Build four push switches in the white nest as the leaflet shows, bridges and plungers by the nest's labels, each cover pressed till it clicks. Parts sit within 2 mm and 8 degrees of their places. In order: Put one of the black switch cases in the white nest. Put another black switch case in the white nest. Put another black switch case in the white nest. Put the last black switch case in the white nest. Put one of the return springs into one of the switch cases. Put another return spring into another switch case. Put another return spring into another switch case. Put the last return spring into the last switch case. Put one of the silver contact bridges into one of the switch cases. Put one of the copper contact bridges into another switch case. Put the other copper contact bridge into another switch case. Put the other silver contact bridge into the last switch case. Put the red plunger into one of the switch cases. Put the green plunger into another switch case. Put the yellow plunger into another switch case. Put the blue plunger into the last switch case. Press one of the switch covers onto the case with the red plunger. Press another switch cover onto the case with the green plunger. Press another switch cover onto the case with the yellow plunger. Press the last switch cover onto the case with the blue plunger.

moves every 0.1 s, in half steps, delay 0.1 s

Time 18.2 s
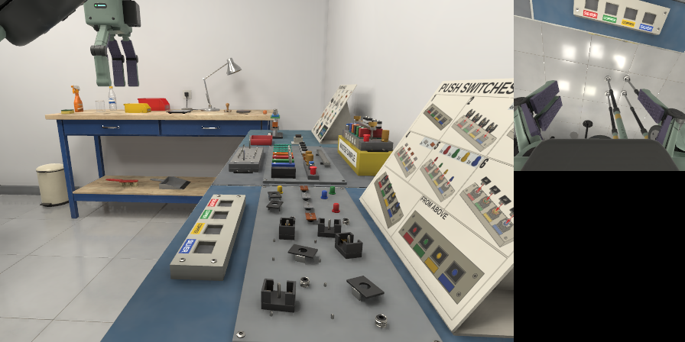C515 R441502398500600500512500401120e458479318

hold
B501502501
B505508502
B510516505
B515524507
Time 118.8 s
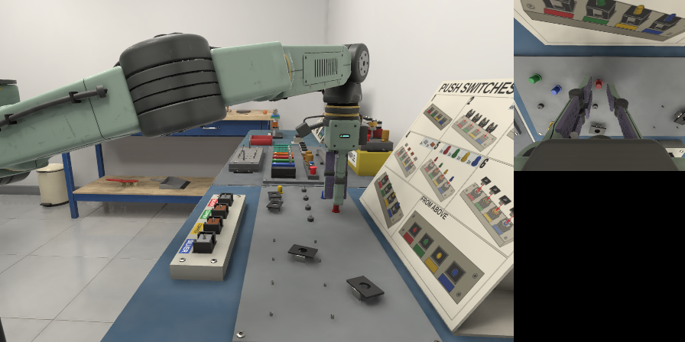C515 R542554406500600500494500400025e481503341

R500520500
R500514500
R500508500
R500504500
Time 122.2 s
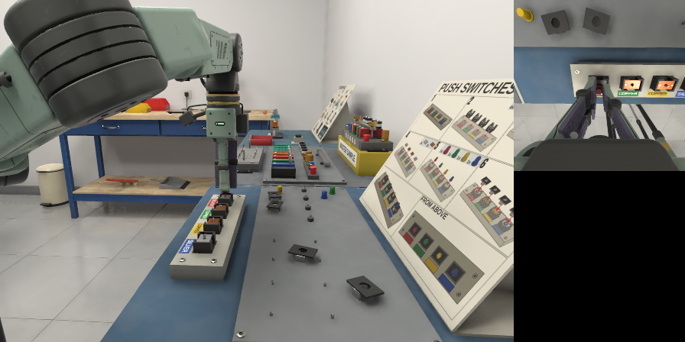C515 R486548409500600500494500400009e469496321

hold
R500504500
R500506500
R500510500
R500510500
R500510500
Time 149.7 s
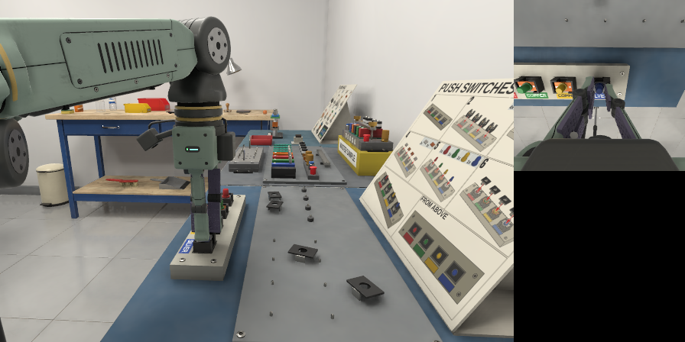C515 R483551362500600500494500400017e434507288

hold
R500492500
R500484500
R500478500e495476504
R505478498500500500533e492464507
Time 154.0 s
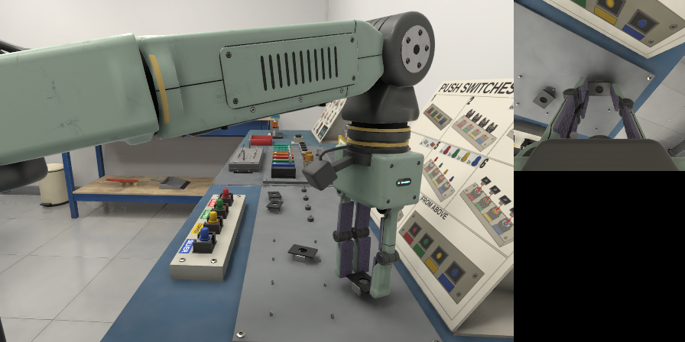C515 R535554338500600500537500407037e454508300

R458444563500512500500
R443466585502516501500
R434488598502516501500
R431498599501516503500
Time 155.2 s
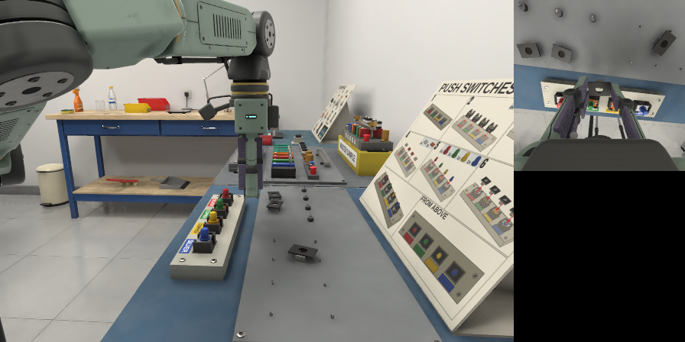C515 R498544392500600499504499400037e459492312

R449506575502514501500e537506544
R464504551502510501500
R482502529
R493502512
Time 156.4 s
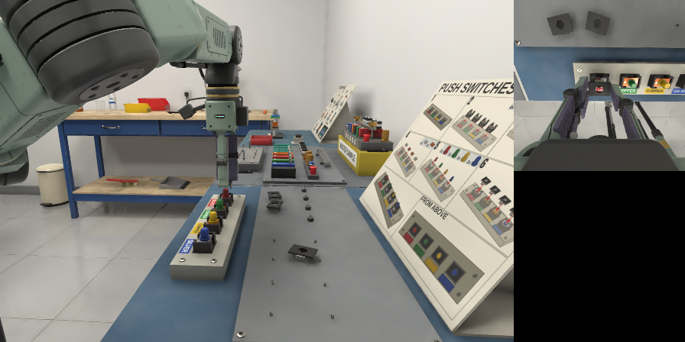C515 R486545410500600500494500400037e467491322

R500508500500502500500
R500514500
R500518500
R500518500
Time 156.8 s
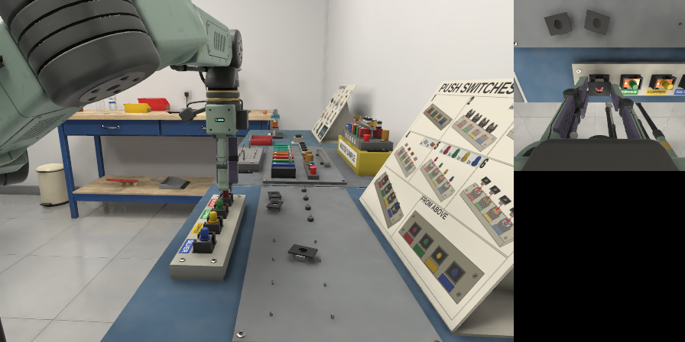C515 R486547410500600500493500400037e468492322

R500518500
R500516500
R500514500
R500510500
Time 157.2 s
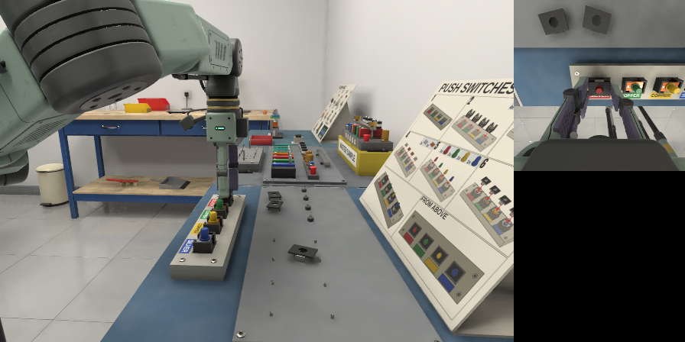C515 R486551410500600500493500400037e468494321

R500508500
R500506500
R500508500
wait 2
R500504500
R500500500500500500514
R500500500500500500510
hold
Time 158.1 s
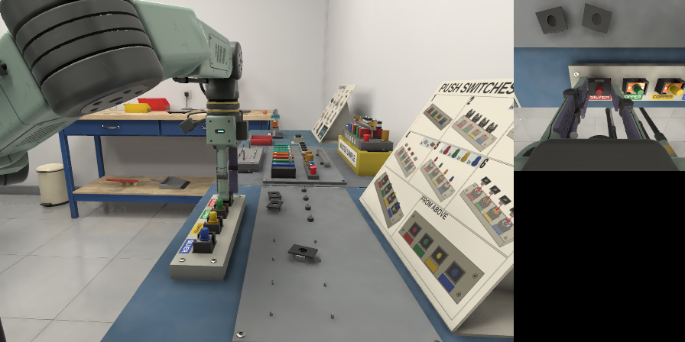C515 R486552410500600500493500400037e468494321

hold
hold
hold
hold
hold
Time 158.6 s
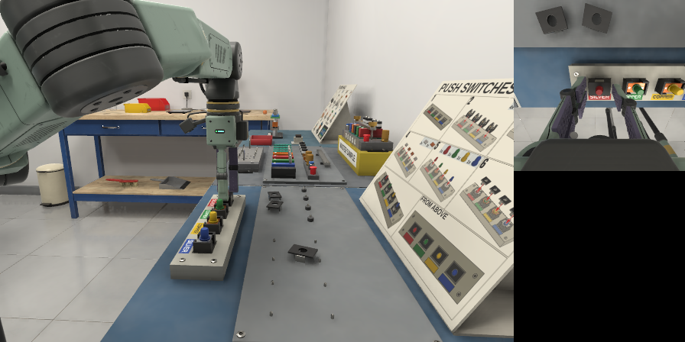C515 R486552410500600500493500400047e468494321

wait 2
R500492500
R500484500
R500476500
R503474502
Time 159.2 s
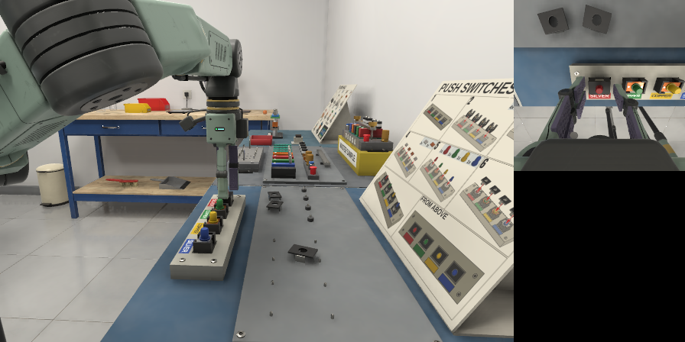C515 R486551410500600500493500400047e468494321

R517482510500496500500
R535494520500492500500
R555506533500488500500
R572514543500484500500
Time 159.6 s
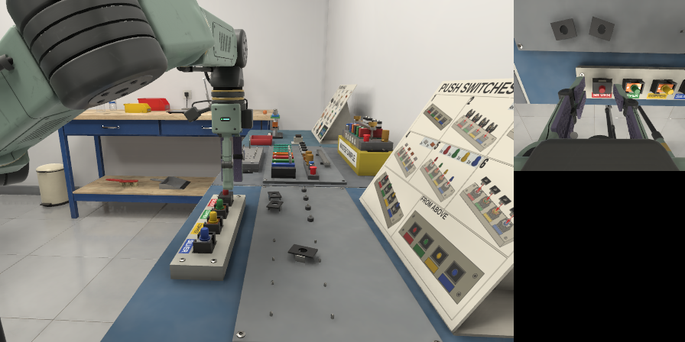C515 R490546412500600500496500400047e470493324

R581520548500484500500
R579526547500484500500
R564528538501486498500
R544526527499490497500
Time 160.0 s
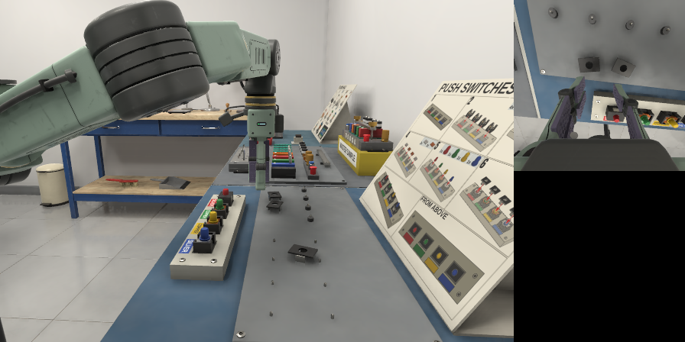C515 R506550421499600500507500400047e478497336

R526516515
R510508506501498498500
R502504501
hold
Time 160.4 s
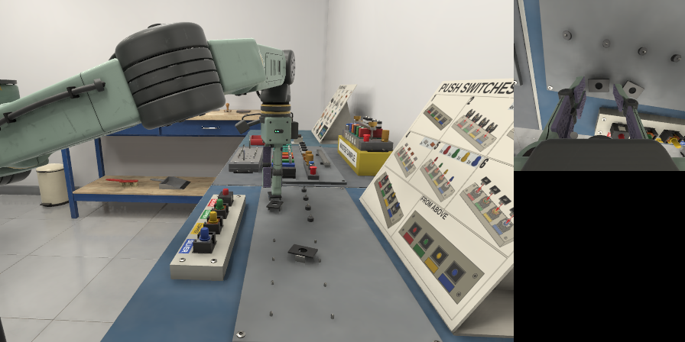C515 R512554425499600500512500401047e480500341

hold
hold
hold
R500504500
R499508502500498500500
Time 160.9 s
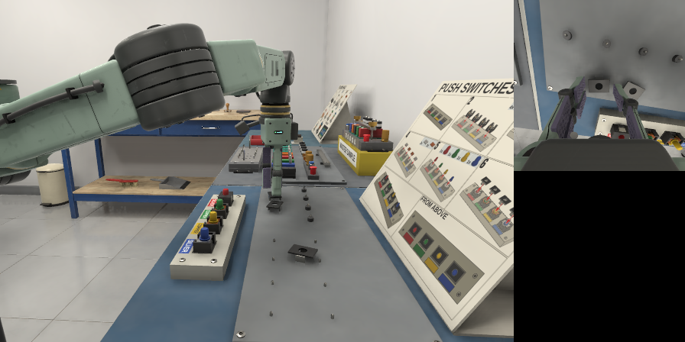C515 R512554425500600500512500401047e480500341

R499510502
R499510502
hold
R500504500
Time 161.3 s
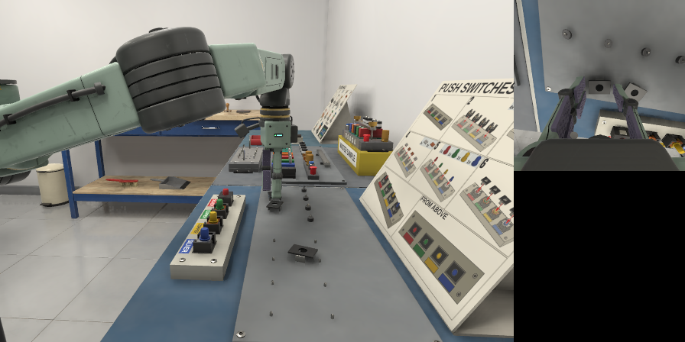C515 R512556425500600500513500401047e480501341

hold
R500502500500500500477
hold
hold
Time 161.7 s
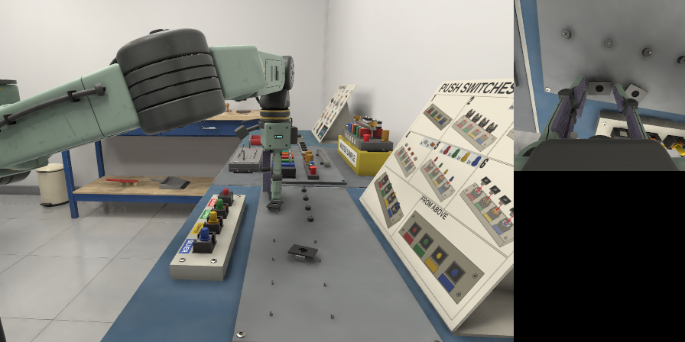C515 R512557425500600500513500401047e481501341

hold
hold
hold
hold
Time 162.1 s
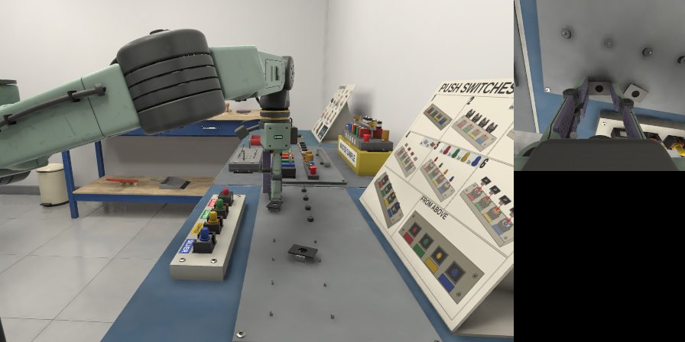C515 R512557425500600500513500401037e481501341

hold
hold
hold
R500488500
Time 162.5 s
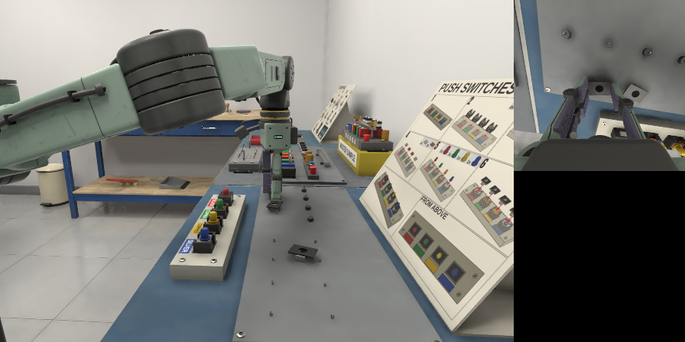C515 R512557425500600500513500401037e481501341

R496472495
R482448479500504500500
R466434458500508500500
R444444432500512500500e456462432
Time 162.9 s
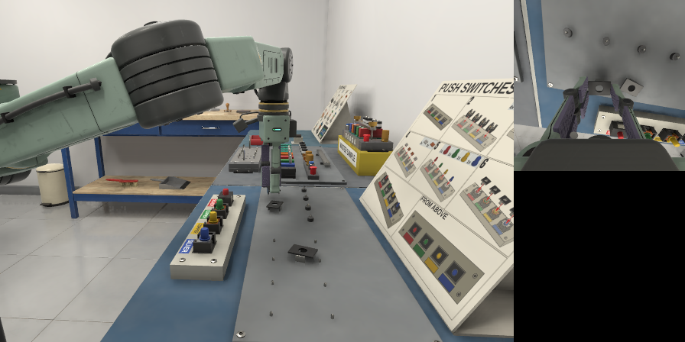C515 R511553424500600500512500401037e479499339

R425468410499514502500
R414490399499516502500
R418502401499518502500
R430510420498516503500
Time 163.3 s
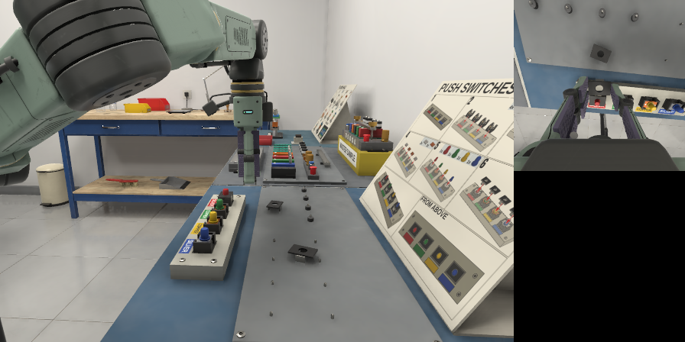C515 R498543409501600500504500400037e468493321

R452510443498510503500
R474508469
R489506487
hold
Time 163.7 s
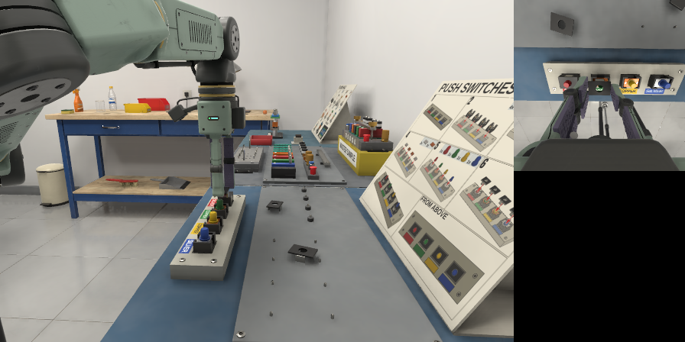C515 R485545394500600500494500400037e458494309

hold
hold
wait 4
R500504500500502500500
R500510500
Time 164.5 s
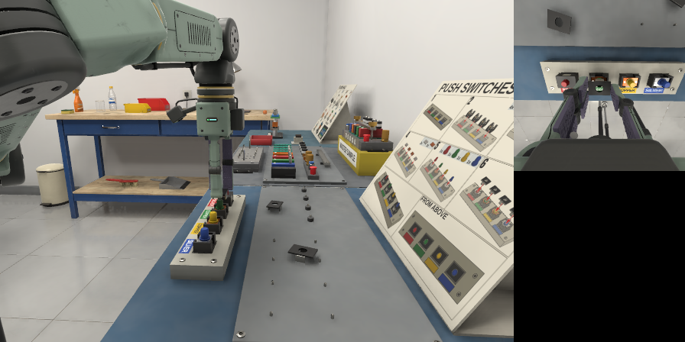C515 R485545394500600500494500400037e458494308

R499514502
R499516502
R500518500
R500518500
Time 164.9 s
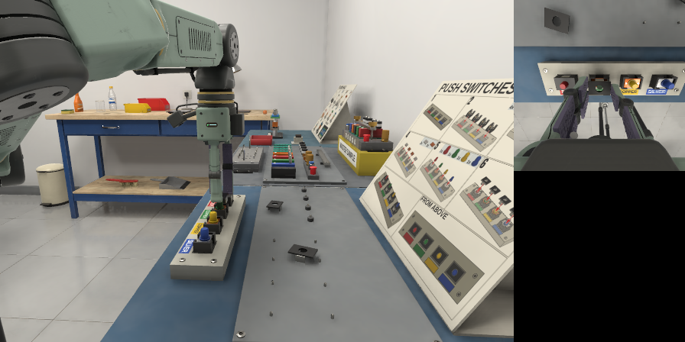C515 R485548394500600499493499400037e458495308

R500516500
R500512500
R500510500
R500510500
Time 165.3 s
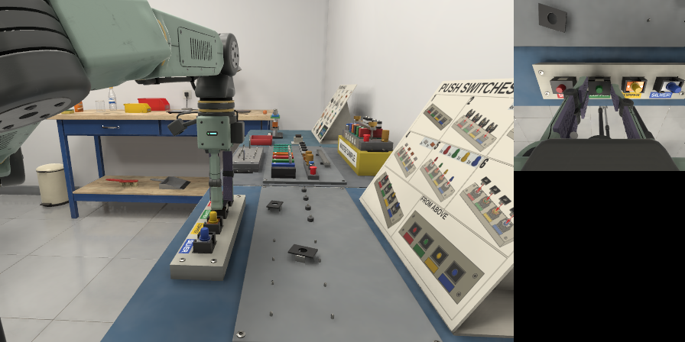C515 R485551394500600499493499400037e458497308

R500508500
R500506500500502500500
hold
R500506500500500500500
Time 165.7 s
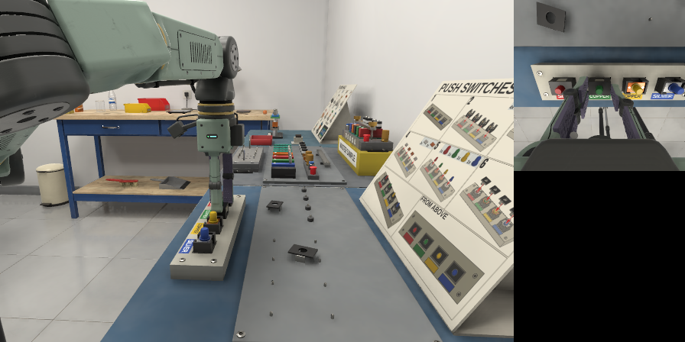C515 R485552394500600500493500400037e458497308

hold
hold
R500504500
R500500500500500500514
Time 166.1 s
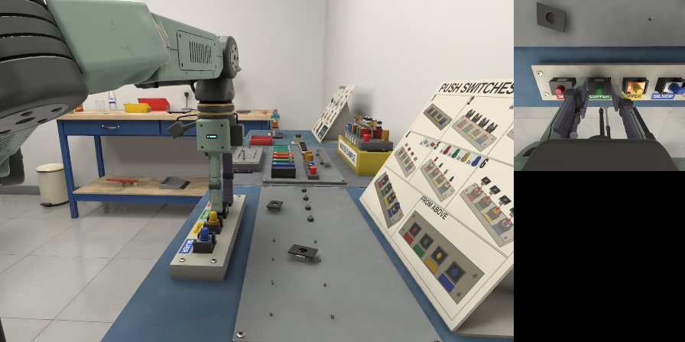C515 R485552394500600500493500400037e458497308

R500500500500500500510
hold
R500500500
hold
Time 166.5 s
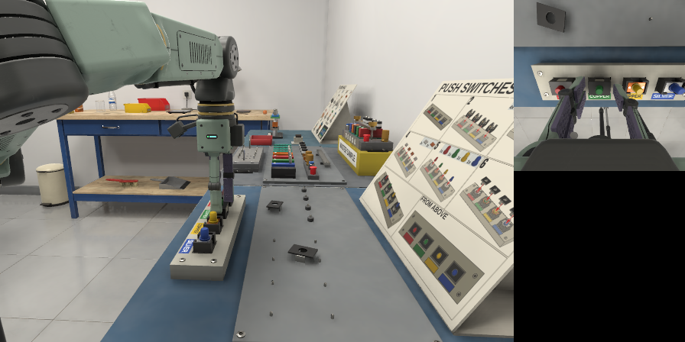C515 R485552394500600500493500400047e458497307

hold
R500492500
R500482500
R502476501
R505474503500502500503
R517482510500506500500e506482515
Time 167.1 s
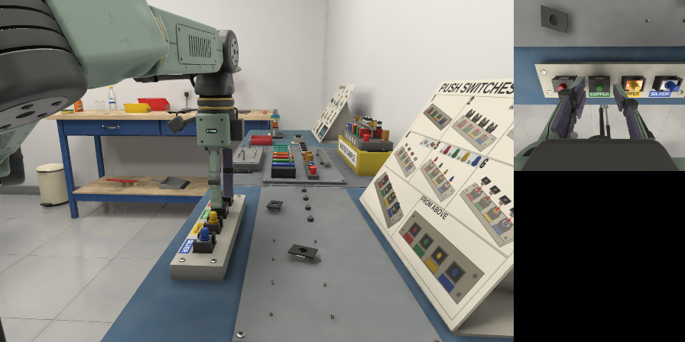C515 R485549394500600500493500400047e458496308

R533494519500510500500
R556506531499516502500
R576514545500520500500
R585522550500522500500
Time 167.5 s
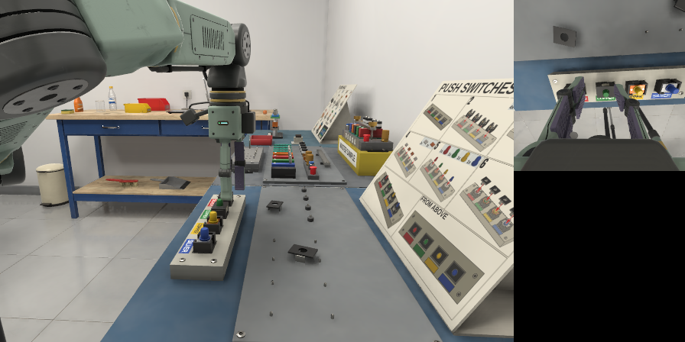C515 R492547398499600500486500401050e462494313

R581526548501522498500
R568528538499518497500
R547524526499514497500
R526516515
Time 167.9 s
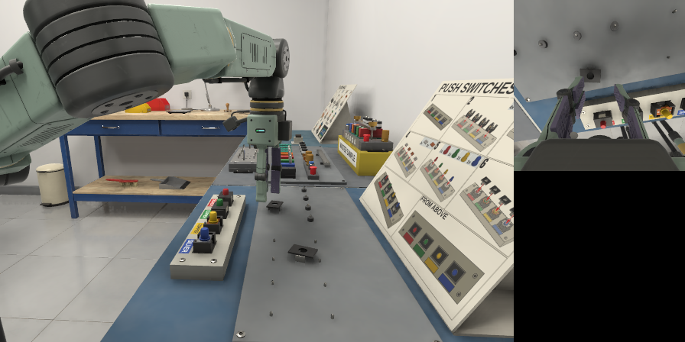C515 R507551406499600500472500404050e471495325

R510508506
R502504501
hold
hold
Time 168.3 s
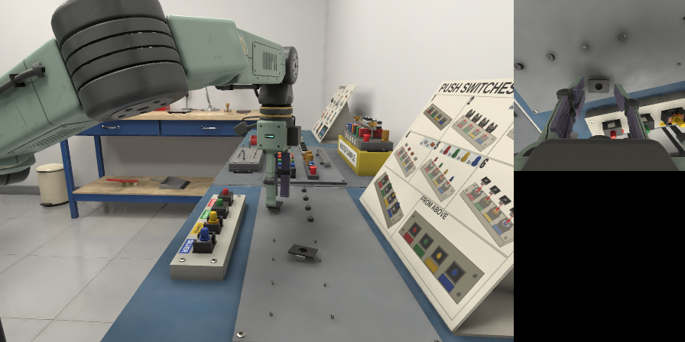C515 R512554409500600500468499405050e473496328

hold
hold
R500504500
R499508502
R499510502
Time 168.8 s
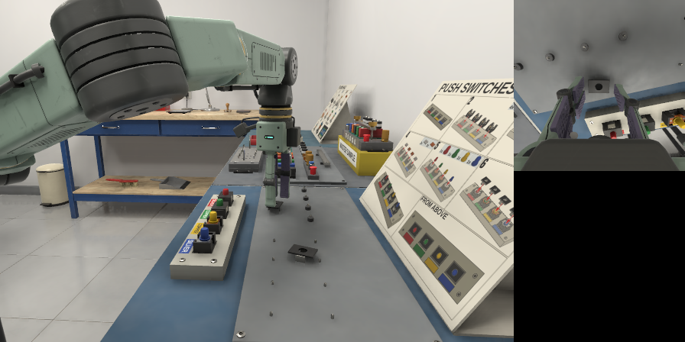C515 R512555409500600500468500405050e473496327

R500510500
R500508500
R500504500
hold
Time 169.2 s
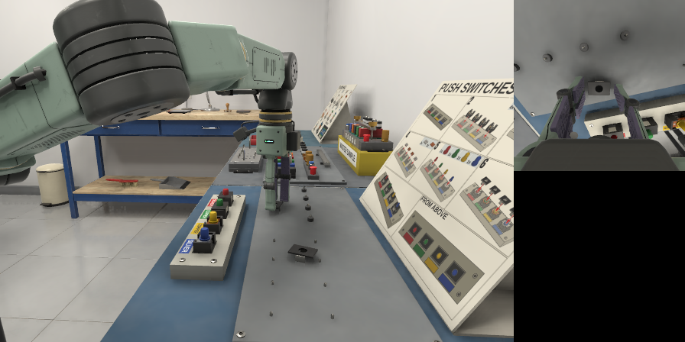C515 R512557409500600500468500405050e473497327

R500500500500502500474
hold
hold
hold
hold
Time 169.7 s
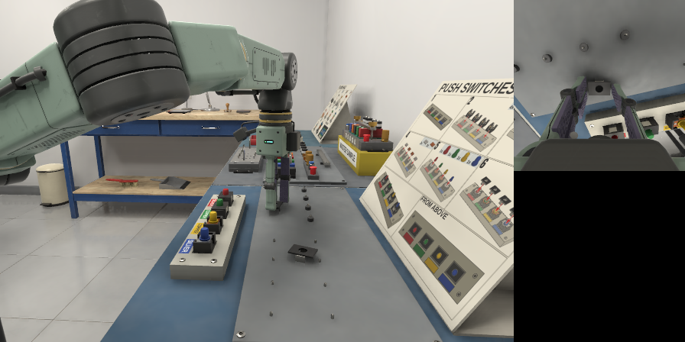C515 R512557409500600500467500406039e473497327

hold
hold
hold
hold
